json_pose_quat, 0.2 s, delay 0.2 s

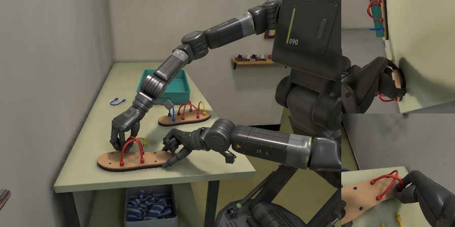R 637 -69 37, 14 3 -99, 89 44 14, 0, tips 15 42 124, 21 53 126, 3 60 124, -13 50 122, -27 52 109. L 520 -12 12, 76 -13 -64, 17 99 0, 38, tips 14 -12 124, 15 -85 126, 7 -45 62, -10 -43 56, -22 -41 51. Base. Camera 687 567 454, -28 -86 -42, -95 30 1
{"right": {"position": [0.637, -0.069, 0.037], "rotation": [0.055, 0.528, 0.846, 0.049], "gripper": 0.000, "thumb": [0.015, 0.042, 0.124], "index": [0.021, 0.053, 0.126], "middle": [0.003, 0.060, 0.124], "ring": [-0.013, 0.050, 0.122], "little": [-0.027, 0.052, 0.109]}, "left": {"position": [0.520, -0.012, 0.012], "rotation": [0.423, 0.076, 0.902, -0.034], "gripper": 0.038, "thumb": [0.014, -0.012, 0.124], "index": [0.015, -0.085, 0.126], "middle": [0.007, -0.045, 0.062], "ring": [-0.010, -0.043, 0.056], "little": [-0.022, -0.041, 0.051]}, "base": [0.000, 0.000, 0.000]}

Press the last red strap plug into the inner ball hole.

{"right": {"position": [0.637, -0.078, 0.026], "rotation": [0.053, 0.531, 0.845, 0.043], "thumb": [0.018, 0.068, 0.112], "index": [0.020, 0.037, 0.119], "middle": [0.004, 0.054, 0.122]}, "left": {"position": [0.521, -0.012, 0.012], "gripper": 0.023, "thumb": [0.015, -0.032, 0.121], "index": [0.016, -0.063, 0.124], "little": [-0.021, -0.041, 0.052]}}
